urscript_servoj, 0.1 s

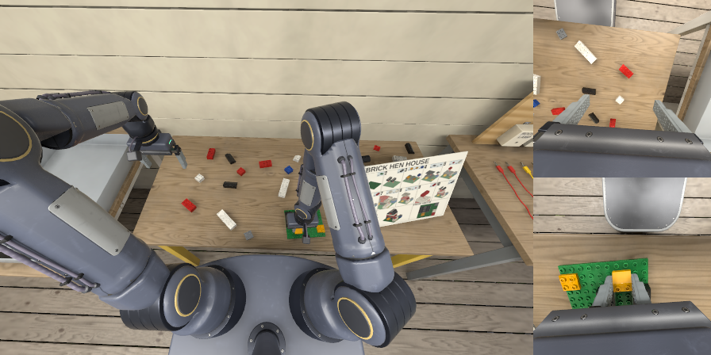R joints -28 66 -23 124 -34 -3 46, 323 -123 28, 0 0 -100, -9 100 0, 30. L joints 1 18 -14 98 -17 60 -6, 437 345 307, 0 0 -100, 0 100 0, 110. Torso joints 574. Base. Camera 43 3 835, 55 1 -83, 2 -100 0
servoj([-0.4921, 1.1519, -0.3980, 2.1713, -0.6003, -0.0492, 0.8094]) # right
rq_move(185) # right
servoj([0.0178, 0.3175, -0.2514, 1.7095, -0.3017, 1.0538, -0.1128]) # left
rq_move(0) # left
set_torso([0.574])
set_base([0.000, 0.000, 0.0000])

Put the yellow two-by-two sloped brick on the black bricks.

servoj([-0.4887, 1.1859, -0.4018, 2.1567, -0.5951, -0.0705, 0.8101]) # right
rq_move(252) # right
servoj([0.0173, 0.3178, -0.2512, 1.7077, -0.3016, 1.0558, -0.1126]) # left
set_base([0.000, 0.000, 0.0002])
